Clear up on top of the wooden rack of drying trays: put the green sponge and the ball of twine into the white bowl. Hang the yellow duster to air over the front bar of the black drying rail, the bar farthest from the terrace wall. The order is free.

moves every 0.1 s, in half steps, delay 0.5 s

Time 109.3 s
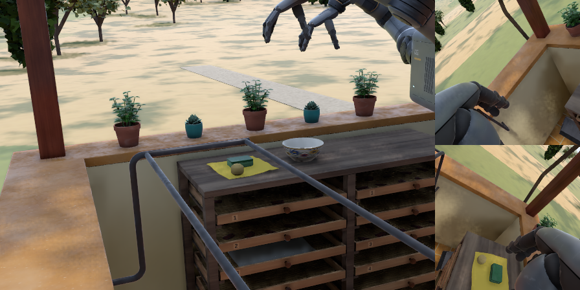C514 R585531692501600500400501504096t517487622i529606624m506607625r482607621e667509754 L546516620500600500600500495096t517513622i529394623m506393625r482393621e607497541

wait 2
Rr501490501
Rr504458495
Rr505437468
Rr503449449
Rr501478455
Rr500497477
Rr500500492
R500500500
hold
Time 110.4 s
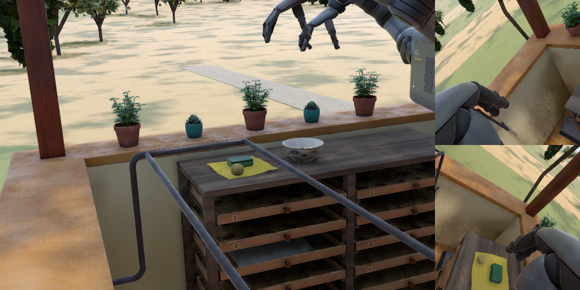C514 R585531692501600500400501504096t517487622i529606624m506607625r486562613e667509754 L546516620500600500600500495096t517513622i529394623m506393625r482393621e607497541

hold
hold
Re492506502
hold
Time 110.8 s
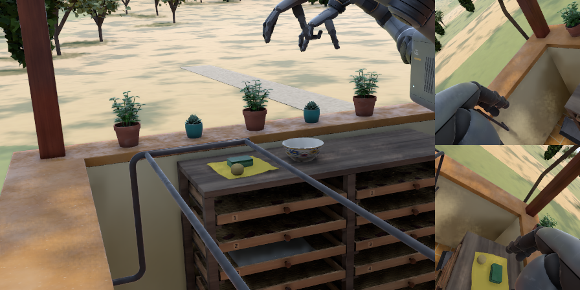C514 R585531692501600500400501504096t517487622i529606624m506607625r487540567e667509754 L546516620500600500600500495096t517513622i529394623m506393625r482393621e607497541

R500498500e490512506
Re485516506
Re481520506
R497504502500502500500t500504501i500496501m500496500e481520506
R490512506500506500500t500510502i499491501m500490500
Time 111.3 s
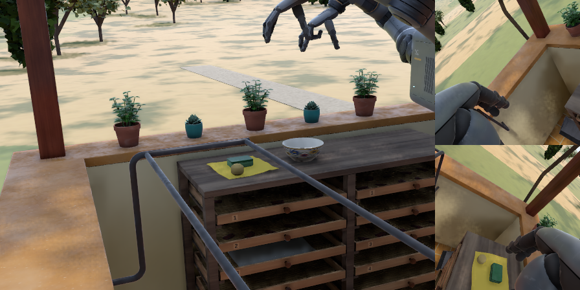C514 R585531692501600500400501504096t517487622i529606624m506607625r487540567e667510754 L546516620500600500600500495096t517513622i529394623m506393625r482393621e607497541

R477524513498512501500t500503501i500497501m500498500e497500499
R461538520497520502500t500517503i499492501m500490500r500500498e491502500
R446550526498528504500t500504500i500496500m500497500r500500499e472516504
R436560532498532504500m500495500e457534506
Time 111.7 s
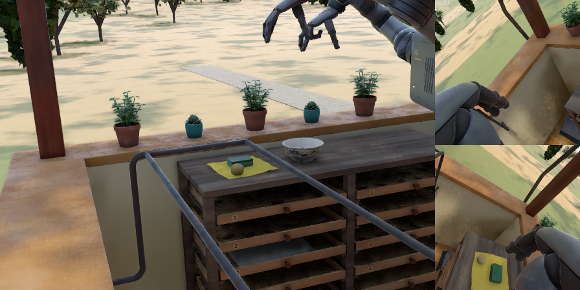C514 R585531692501600500400501504096t517487622i529606624m506607625r487540567e664513755 L546516620500600500600500495096t517513622i529394623m506393625r482393621e607497541

R430568535496534505500t500499500i500501500m500497500e449548504
R429572536496536505500t501519501i499491501m500488500r500501498e447550500
R430570538496536505500t500502500i500499500m500499500r500500501
R430568535496536505500t500510500i500495500m500496500r500500499
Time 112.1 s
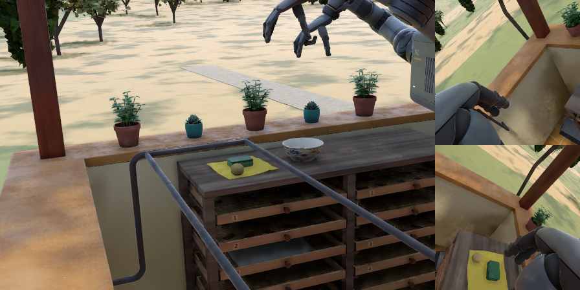C514 R577539696499600498402500519078t517502625i528595626m506596625r487540566e660515756 L546516620499600500600501495096t517513622i529394623m506393625r482393621e607497541

R432568534498536504500t499489498i500505499m500506500r500500502
R430570535498536504500r500500501
R429570536496536505500
R430570538496538505500
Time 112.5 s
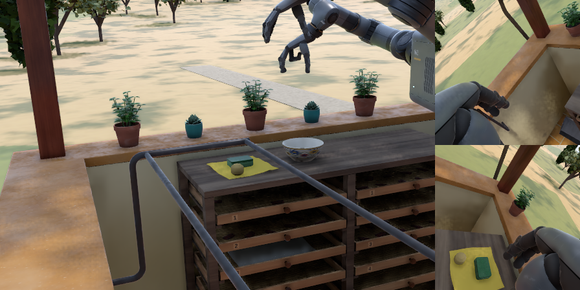C514 R564552702497600496408499540065t517508626i528591626m506589625r487541565e651523756 L546516620500600500600500495096t517513622i529394623m506393625r482393621e607497541

R431572537496538505500
R433572536496536505500
R433570536496536505500
R435574535498536504500
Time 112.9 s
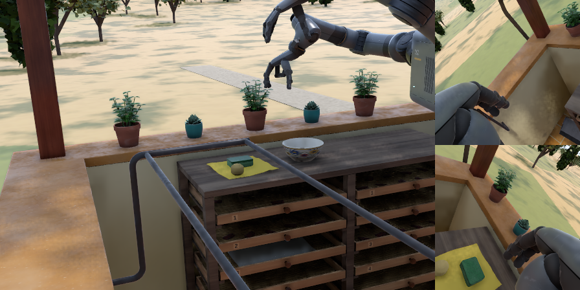C514 R546569711493600494424498565078t516500624i528595625m506594625r487540567e638536753 L546516620500600500600500495096t517513622i529394623m506393625r482393621e607497541

R437580531498536504500
R444584527496536505500
R452590525496530505500
R460594523499516503500e473542460
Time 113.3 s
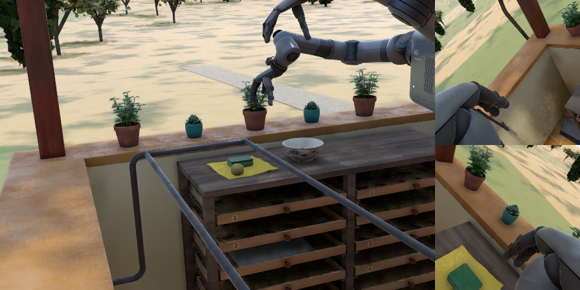C514 R533582717489599493442499582080t516499623i528595625m506595625r487540567e630542749 L546516620500600500600500495096t517513622i529394623m506393625r482393621e607497541

R470596520e480538465
R482590513e486522476
R491574508e490514483
R498554504
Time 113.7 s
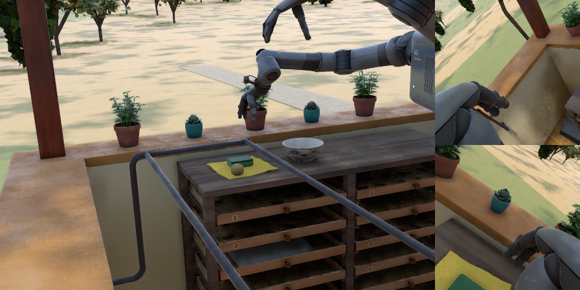C514 R519600723485599494465500594080t516499623i528595625m506595625r487540567e619550740 L546516620500600500600500495096t517513622i529394623m506393625r482393621e607497541

R501534502
R501514502
hold
R502500499
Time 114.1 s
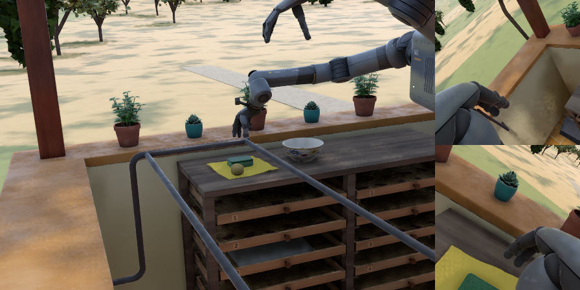C514 R513619727485599495469500595080t516499623i528595625m506595625r487540567e614557732 L546516620500600500600500495096t517513622i529394623m506393625r482393621e607497541

hold
R500506500
R497518499e493498492
R496534498501500502500e490500487
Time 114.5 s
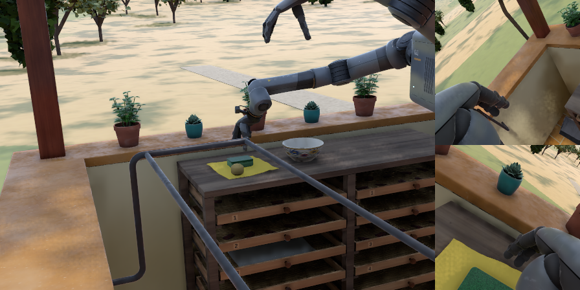C514 R513625727484599495469500595080t516499623i528595625m506595625r487540567e613559730 L546516620500600500600500495096t517513622i529394623m506393625r482393621e607497542

R494550497
R495560499
R495550499e489510476
R497532499e489500485
R498514501e496498493
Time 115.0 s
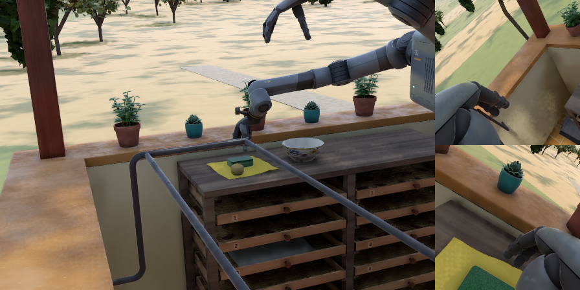C514 R513627727484599495469500595080t516499623i528595625m506595625r487540567e613559730 L546516620500600500600500495096t517513622i529394623m506393625r482393621e607497542

Re499498498
hold
R500498500
Rt500505500i500496500m500496500
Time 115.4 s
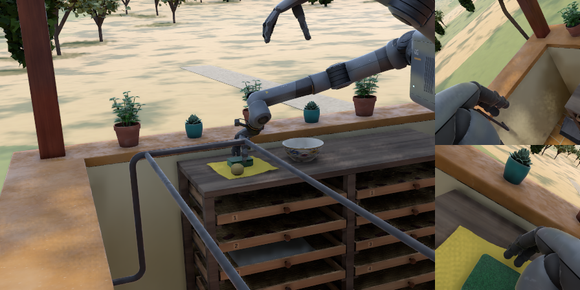C514 R511639726483598495469500595080t516499623i528595625m506595625r487540567e610561724 L546516620500600500600500495096t517513622i529394623m506393625r482393621e607497541

Rt500511500i499491500m500490500
Rt500512500i499489500m500488500
Rt500512500i499489500m500488500
Rt500504500i499490500m500495500
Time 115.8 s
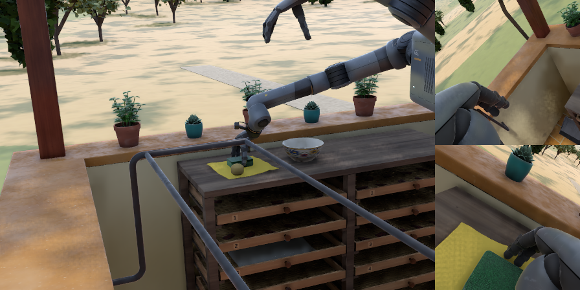C514 R511640726483598495469500595080t516499623i528595625m506595625r487540567e609561724 L546516620500600500600500495096t517513622i529394623m506393625r482393621e607497542

Rt500504500i500496500m500495500
Ri500496500m500495500
hold
Rt500505500
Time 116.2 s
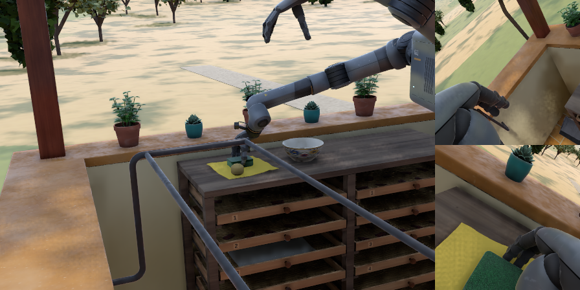C514 R511640726483598495469500595062t516508624i527587625m506586625r487540567e609561724 L546516620500600500600500495096t517513622i529394623m506393625r482393621e607497542

hold
Rm500498499
Rt501505500
Rt501504500i500497500m500497499
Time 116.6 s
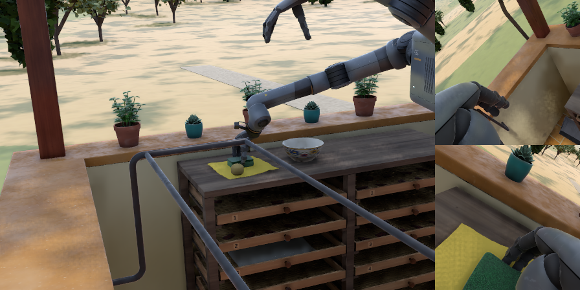C514 R511640726483598495469500595054t516511624i527580625m506581625r487540567e609561724 L546516620500600500600500495096t517513622i529394623m506393625r482393621e607497542

Rt501508499i500495499m500495499r500500497
Rt501511499i500494499m500493499
Rt501511499i500494499r500500497
R500494500t500511499i500494499m500494499r500500497
R500480500t500509499m500494499r500500497
R500458500500500496500t500506499i500496500m500495499r500500497
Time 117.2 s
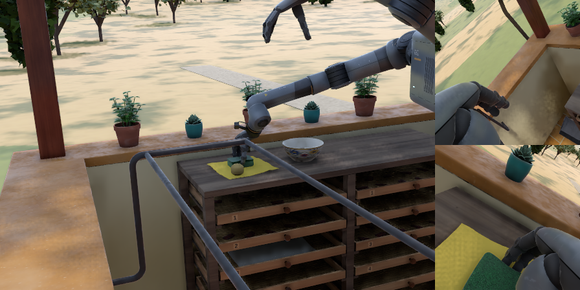C514 R511640726483598495469500595051t517512624i526579625m506579625r487540567e609561724 L546516620500600500600500495096t517513622i529394623m506393625r482393621e607497542

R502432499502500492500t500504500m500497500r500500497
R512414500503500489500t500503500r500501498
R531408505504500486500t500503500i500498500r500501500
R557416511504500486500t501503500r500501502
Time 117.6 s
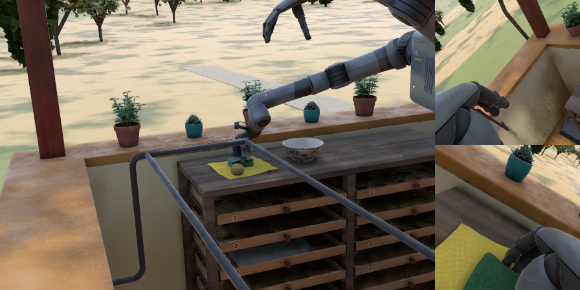C514 R511639726483598495469500595042t517517623i526575624m506575624r487540562e610560724 L546516620500600500600500495096t517513622i529394623m506393625r482393621e607497542

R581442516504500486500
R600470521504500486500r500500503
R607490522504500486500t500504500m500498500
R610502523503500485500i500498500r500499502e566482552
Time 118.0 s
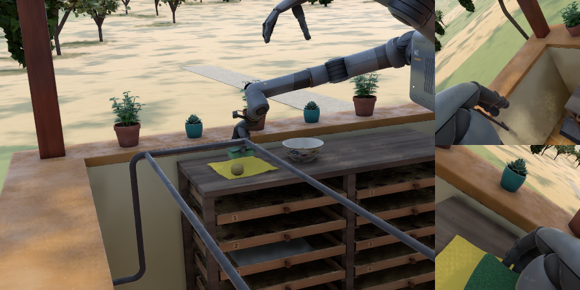C514 R513624727489599497469500595043t516515624i526574625m506575625r487541559e611553730 L546516620500600500600500495096t517513622i529394623m506393625r482393621e607497541

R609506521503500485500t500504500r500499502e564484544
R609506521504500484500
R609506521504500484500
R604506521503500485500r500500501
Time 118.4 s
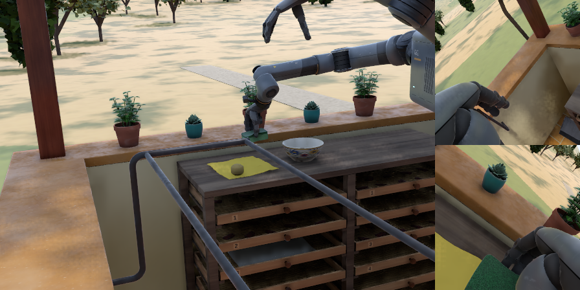C514 R529614730497600500469499595045t517514624i526575625m506575625r487541561e619547741 L546516620500600500600500495096t517513622i529394623m506393625r482393621e607497542

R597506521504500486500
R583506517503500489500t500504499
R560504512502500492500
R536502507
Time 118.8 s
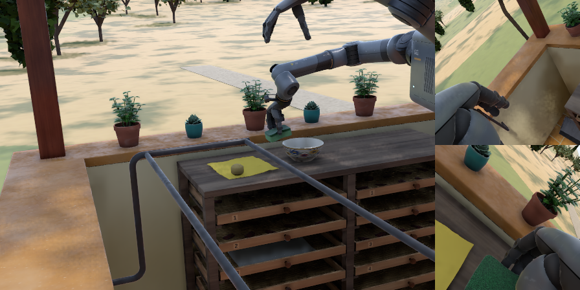C514 R553614735508600503469499595046t517513624i526575625m506575625r487540564e633542751 L546516620500600500600500495096t517513622i529394623m506393625r482393621e607497542

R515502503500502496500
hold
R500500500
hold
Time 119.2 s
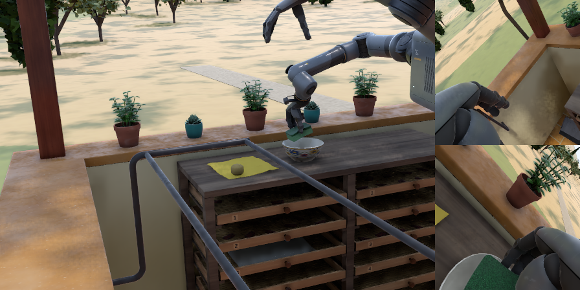C514 R574615739516598506469500595046t517513624i526575625m506575625r487540565e645535756 L546516620500600500600500495096t517513622i529394623m506393625r482393621e607497541

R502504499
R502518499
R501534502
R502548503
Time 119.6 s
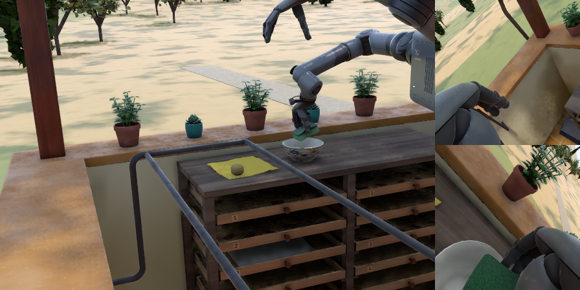C514 R579616740519598506469500595047t517512623i526575625m506575625r487540565e648534757 L546516620500600500600500495096t517513622i529394623m506393625r482393621e607497541

R504556502502498499500
R505558501
R504554500
R504546500
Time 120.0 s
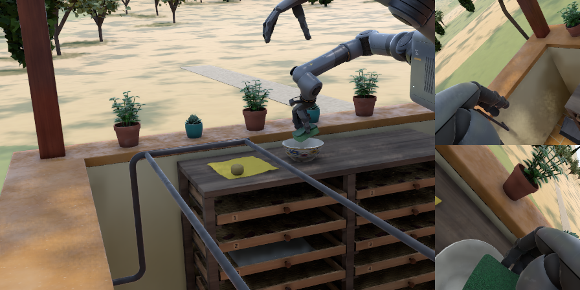C514 R579618740519598506469500595047t517512623i526575625m506575625r487540565e647535756 L546516620500600500600500495096t517513622i529394623m506393625r482393621e607497541

R503532501
hold
R500504500
hold
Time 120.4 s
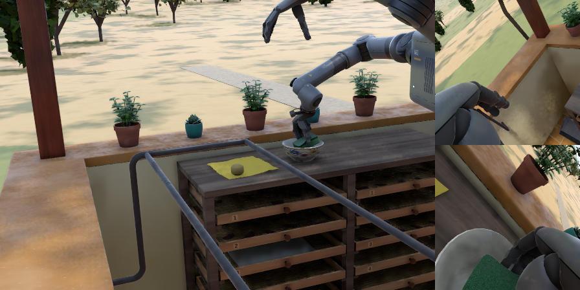C514 R580629741520598507469500595047t517512623i526575625m506575625r487540565e646540756 L546516620500600500600500495096t517513622i529394623m506393625r482393621e607497541

hold
Rt500504500i500499500m500499499
Rt500500501i500504500m500504499r500500501
Rt500494501i501511500m500511500
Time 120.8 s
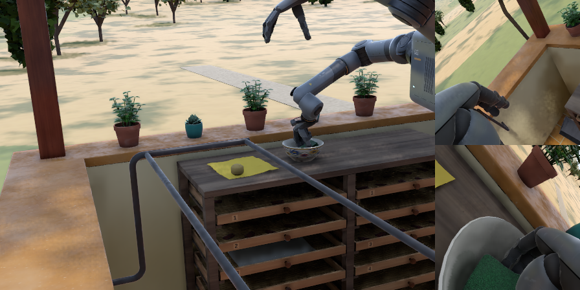C514 R580636741520598507469500595047t517512623i526575625m506575625r487540565e644544755 L546516620500600500600500495096t517513622i529394623m506393625r482393621e607497541

Rt500492500i501513500m500513500r500500502
Ri501511499m500511499r500500501
Ri501505499m500506499
R500494500m500501500
R500478500499500503500
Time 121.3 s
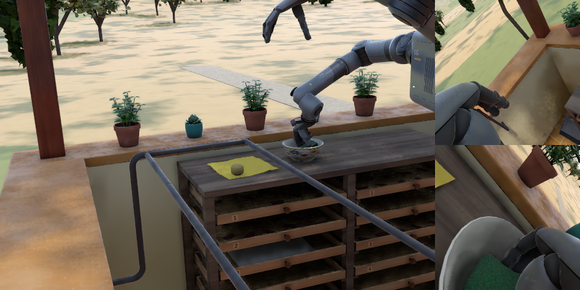C514 R580636741520598507469500595052t516510624i526578625m506579625r487540565e644544755 L546516620500600500600500495096t517513622i529394623m506393625r482393621e607497541

R499458498
R498432497499500505500
R485420490497500506500
R458424475497500506500
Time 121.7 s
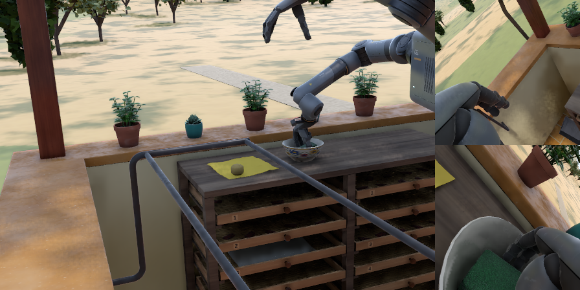C514 R580636741520598507469500595071t516504624i528590624m506591624r487540567e644544755 L546516620500600500600500495096t517513622i529394623m506393625r482393621e607497541

R432444461497500506500
R414474450497500506500
R404494444498500508500
R403500443498500508500
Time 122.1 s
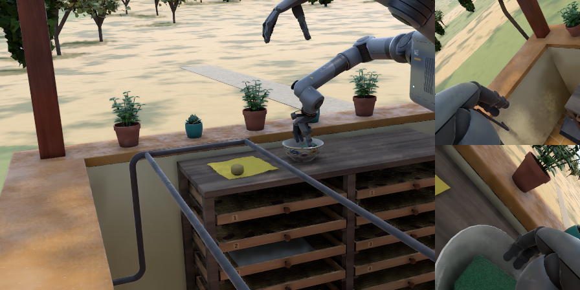C514 R579625740516598506469500595071t516503624i528590624m506590625r487540567e647536756 L546516620500600500600500495096t517513622i529394623m506393625r482393621e607497542

R405500443498500508500
R408500444498500508500
R406500445498500508500
R404502444499500510500
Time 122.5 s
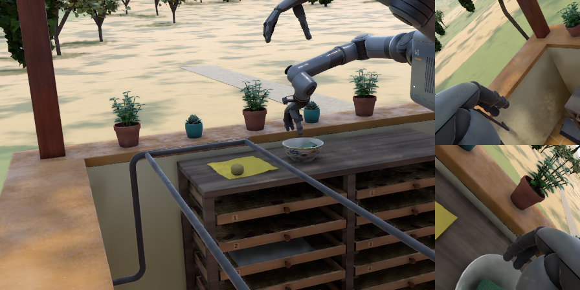C514 R567615733512599504469500595071t516503624i528590624m506590625r487540567e640539754 L546516620499600500600501495096t517513622i529394623m506393625r482393621e607497541

R405508446499500510500
R407520447496500509500
R413530448496500509500
R423538454499500510500
